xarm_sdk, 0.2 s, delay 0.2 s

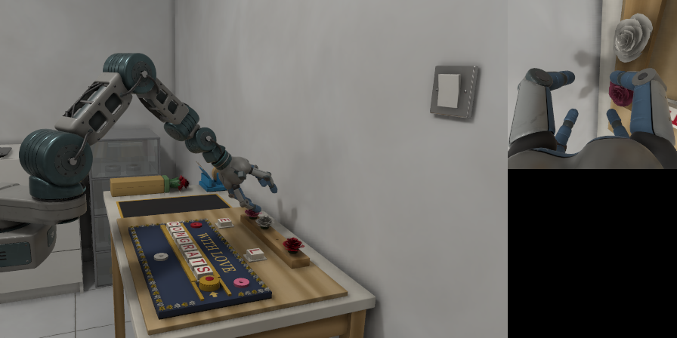R 757 114 109, 73 2 -68, -50 69 -52, 88, tips 0 -53 157, 53 0 157, 0 53 157, -53 0 157. Camera 271 -1071 484, 36 91 -22, 93 -36 3
arm.set_servo_cartesian([756.6, 113.7, 109.0, -142.7, 31.2, -122.6])
arm.set_gripper_position(465)
arm.move_thumb(0.0, -53.3, 157.4)
arm.move_index(53.3, 0.0, 157.5)
arm.move_middle(0.0, 53.5, 157.4)
arm.move_ring(-53.0, 0.0, 157.5)

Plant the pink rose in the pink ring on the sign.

arm.set_servo_cartesian([756.6, 112.7, 88.9, -142.7, 31.1, -122.7])
arm.set_gripper_position(448)
arm.move_thumb(0.0, -50.3, 157.4)
arm.move_index(50.5, 0.0, 157.5)
arm.move_middle(0.0, 50.4, 157.5)
arm.move_ring(-50.2, 0.0, 157.5)
